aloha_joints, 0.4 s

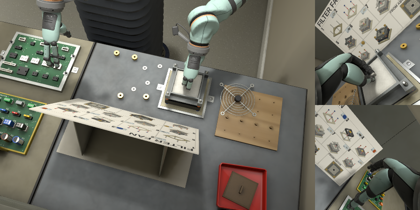R joints 122 25 -119 104 -126 59 -81, 462 15 244, 0 0 -100, 100 0 0, 81, tips 13 -10 103, 18 89 104, 3 90 105. L joints -1 63 -19 118 49 -67 63, 388 364 84, 0 0 -100, -100 -6 0, 1, tips 13 -33 104, 20 -46 106, 6 -47 105. Torso joints 375. Base. Camera 841 386 933, -38 -10 -92, -25 97 0
[-0.016, 1.091, -0.329, 2.055, 0.858, -1.172, 1.098, 0.01, 0.013, -0.033, 0.104, 0.020, -0.046, 0.106, 0.006, -0.047, 0.105, 2.121, 0.439, -2.075, 1.817, -2.196, 1.029, -1.410, 1.00, 0.013, -0.010, 0.103, 0.018, 0.089, 0.104, 0.003, 0.090, 0.105, 0.375, 0.000, 0.000, 0.000]

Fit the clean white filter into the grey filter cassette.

[-0.016, 1.074, -0.340, 2.036, 0.836, -1.155, 1.088, 0.00, 0.014, -0.038, 0.102, 0.019, -0.042, 0.104, 0.005, -0.045, 0.103, 2.121, 0.438, -2.075, 1.816, -2.195, 1.028, -1.411, 1.00, 0.013, -0.010, 0.103, 0.018, 0.089, 0.104, 0.003, 0.090, 0.105, 0.375, 0.000, 0.000, 0.000]
